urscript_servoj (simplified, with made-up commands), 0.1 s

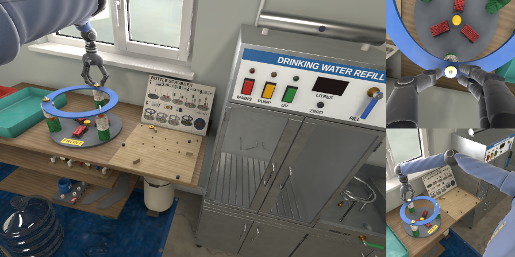R joints 97 7 -124 49 -69 26 47, 1011 -103 221, -1 -1 -100, 5 100 -1, 36, tips 0 -30 177, 15 29 179, -15 28 178. Torso joints 844. Base. Camera -155 -596 760, 82 -8 -57, -1 -99 11
servoj([1.6879, 0.1290, -2.1592, 0.8572, -1.2053, 0.4546, 0.8269])
rq_move(194)
set_thumb([0.000, -0.030, 0.177])
set_index([0.015, 0.029, 0.179])
set_middle([-0.015, 0.028, 0.178])
set_torso([0.844])
set_base([0.000, 0.000, 0.0000])

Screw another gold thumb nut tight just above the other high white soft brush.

servoj([1.6882, 0.1304, -2.1581, 0.8605, -1.2052, 0.4530, 0.8284])
set_thumb([0.000, -0.030, 0.176])
set_middle([-0.015, 0.029, 0.178])
set_base([0.000, 0.000, -0.0001])
